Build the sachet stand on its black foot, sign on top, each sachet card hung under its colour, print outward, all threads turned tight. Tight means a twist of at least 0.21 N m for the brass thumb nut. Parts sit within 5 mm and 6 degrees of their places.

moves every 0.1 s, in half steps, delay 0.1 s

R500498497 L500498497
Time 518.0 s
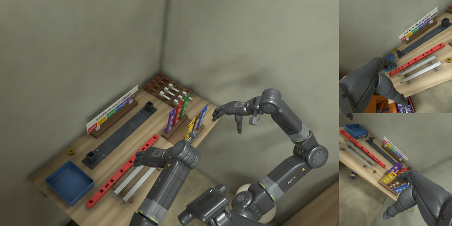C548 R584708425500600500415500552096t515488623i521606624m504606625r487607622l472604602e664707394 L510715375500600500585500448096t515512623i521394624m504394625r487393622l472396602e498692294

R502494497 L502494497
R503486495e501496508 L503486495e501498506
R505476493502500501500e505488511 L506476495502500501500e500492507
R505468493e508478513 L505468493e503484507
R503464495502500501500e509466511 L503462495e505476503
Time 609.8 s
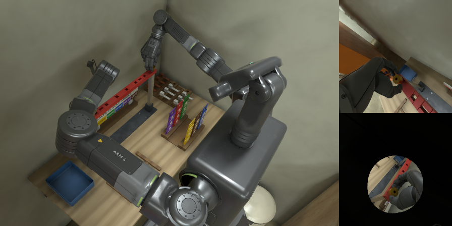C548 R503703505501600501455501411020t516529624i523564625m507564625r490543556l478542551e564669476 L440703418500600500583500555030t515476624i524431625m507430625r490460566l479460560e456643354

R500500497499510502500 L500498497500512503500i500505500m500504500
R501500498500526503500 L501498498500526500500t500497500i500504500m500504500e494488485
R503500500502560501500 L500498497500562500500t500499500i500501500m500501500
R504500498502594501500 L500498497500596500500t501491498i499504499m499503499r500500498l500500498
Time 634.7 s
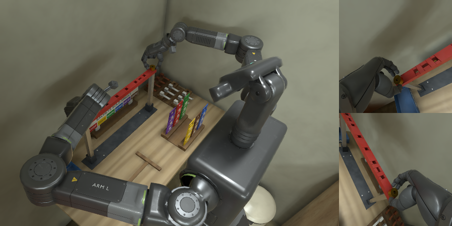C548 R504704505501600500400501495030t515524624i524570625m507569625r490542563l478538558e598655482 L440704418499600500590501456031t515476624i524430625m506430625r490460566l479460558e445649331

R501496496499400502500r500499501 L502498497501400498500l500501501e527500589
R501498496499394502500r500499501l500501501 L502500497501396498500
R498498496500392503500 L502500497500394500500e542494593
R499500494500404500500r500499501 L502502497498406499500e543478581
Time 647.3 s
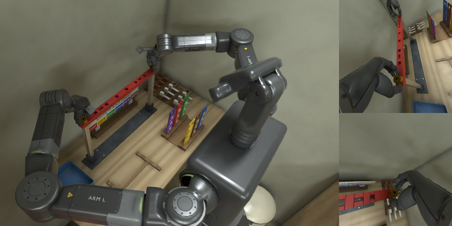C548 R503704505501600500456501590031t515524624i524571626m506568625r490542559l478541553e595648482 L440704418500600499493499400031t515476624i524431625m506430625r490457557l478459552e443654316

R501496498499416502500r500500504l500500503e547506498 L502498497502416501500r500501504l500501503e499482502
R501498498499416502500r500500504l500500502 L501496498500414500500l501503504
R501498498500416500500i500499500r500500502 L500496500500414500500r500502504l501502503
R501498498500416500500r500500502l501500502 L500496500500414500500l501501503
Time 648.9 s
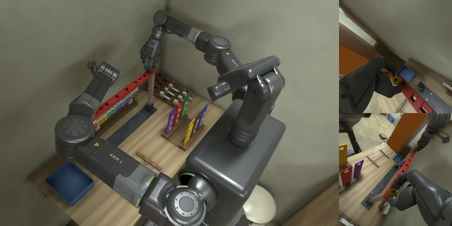C548 R503704505500600500456500410031t515524624i523570626m506569625r490540566l478539560e569656479 L440704418500600500583500556031t515476624i524431625m506430625r490460566l479461560e455646354

hold
hold
L497500498
R498500499 L498500499
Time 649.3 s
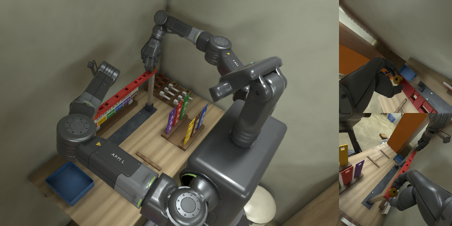C548 R503704505500600500455500410031t515524624i523570626m506569625r490540566l478539560e569656479 L440704418500600500583500555031t515476624i524431625m506430625r490460566l479461560e456647354

hold
hold
L500498497
hold
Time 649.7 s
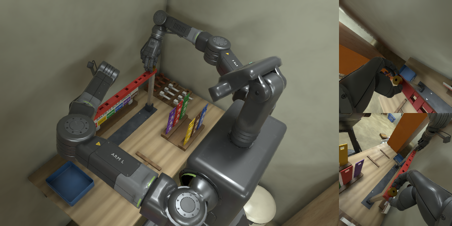C548 R503704505500600500455500411031t515524624i523570626m506569625r490540566l478539560e568656478 L440705418500600500583500555031t515476624i524431625m506430625r490460566l479461560e456647354

Rt500501500i500497500m501499500 Lt500499500i500501500m500501500
Rt500505500i500493500m501495500 Lt500495500i500505500m500505500
R501496496500502500500m500495500 L501498496502502501500
R502496494500508500500t500505500i500498499m500495500 L502498494502508501500t500499500i500505500m500505500
R504496495500520500500t500504499i500495498m500499499 L502496494500520500500t500498499i500501499m500501499
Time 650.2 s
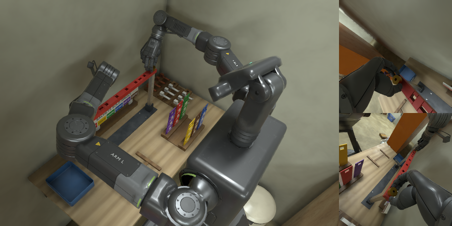C548 R503704505500600500453500412023t515527625i524566626m506564625r490540566l478539560e569656479 L440705418500600501585500553024t515473625i524436625m506434626r490460566l479461560e455647353

R502498497500550500500t501511497i499492498m500496498r500500497l501501498 L501496496500550500500t500490498i499503499m500504498r500500498l500499498
R502498497502586501500t502516495i499489497m499494497 L501498496500586500500t501484496i499505498m500505497r500500497l501500497
R502496497502606501500t503517495i498489497m499493497r500500497l501500497e623494517 L499496494500606500500t500487497l501499497e465478415
R502494494502610501500t504517495i498488497r500500497l501500498 L502496494500608500500t500487496i499506498m500506498r500500497l501499497
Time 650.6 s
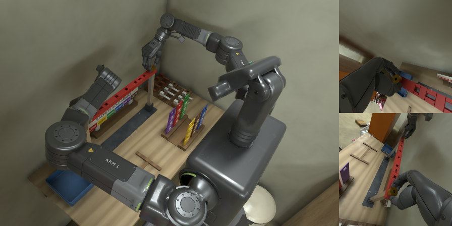C548 R503705505501600501416501446019t513530624i525565626m506562624r490540564l479540557e588656482 L440705418500600500600500505020t516471624i524436625m506435625r490460563l479461557e450644342

R501496496502602501500i498488496r500500497l500500498 L499496494500602500500t500485495i499508498m500507497r500500497
R498496496500592503500t505516495r500500497l500500498 L498498496502592501500t500484495m500508497l500500498e480500421
R498496496500588503500t505515496m500497499r500500497l500500498 L497498498502586501500t500483495i499510498m500510497r500500497l500500498
R500496497502584501500t505514496i497490497l500501498e521478496 L500496497500584500500i498510497l500500498
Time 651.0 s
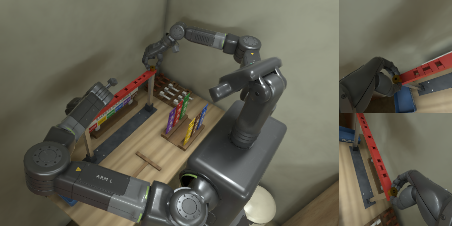C548 R503705505501600501400501510019t513529624i525564625m506562624r490540560l479540555e602653481 L440705418499600500582500442020t516470624i524436625m506435625r490460560l479460554e445644326

R501496496500584500500t505510498i498492498m501500500r500501497l500501498 L500496497501584498500e493502444
R500496497500584500500t505512497i498491498m501499500l500501498 L500498497501584498500i498509497m500509497r500499498l500499498
R500496497500584500500t505513496i498490497m500498499r500501498l500501498 L497498498501582498500
R500496497502582501500i498489497m500497499r500501498l500501498 L498496499501580498500t499483495i499507498m500507497
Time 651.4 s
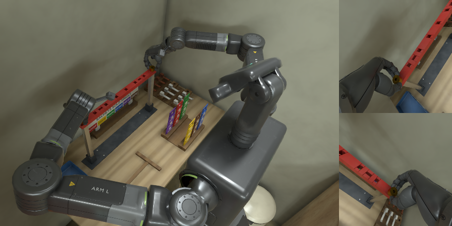C548 R504704505501600500422501562020t514529624i524565626m506563624r490541557l478541552e601650481 L440705418500600499536499407020t516471624i523437625m506436625r491459558l479459552e444645317

R500496497502580501500 L498498499503578500500t499484495r499499499l500499499e497524498
R500496497500580500500t504512497m500498499r499501499 L498496499502580501500e498538509
R500496497501580498500 L498496499502580501500t499485496r499499499e499566524
R500496497501582498500 L500498497500582500500t499488497i499506499m500506498r500499499
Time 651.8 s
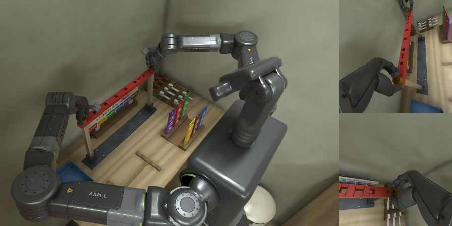C548 R503705505500600500466500594019t514529624i524565626m506562624r490542556l478542551e592649482 L439705418500600500482500402020t516471624i524437625m506435625r490458557l478458551e443654318

R501496496501592498500 L501498496500592500500t499490497i499504498m500505498
R502496497498602499500 L502498497500602503500r500499499
R501496498498610499500 L501498498502610501500t499490497i500504498m500504498
R501496498498610499500e398506474 L501498498500608500500t499488497i500505499m500505498
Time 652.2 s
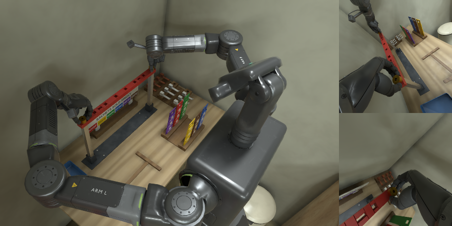C548 R503705505500600500533500594019t514529624i524565626m506562624r490542556l478542551e575650480 L439705418500600500424500435021t515471624i524437625m506435625r490457556l478458551e446660333

R502496494501582498500e424494477 L504496498500582500500t500483495i499508498m500508497
R502496494501540498500 Lt500482495i498509498m500509497
Rt505509497i498491497m500500501r500501500 Lt500483495
Rt505508498m500501500 L502496494499502502500t499489497i499506499m500507498
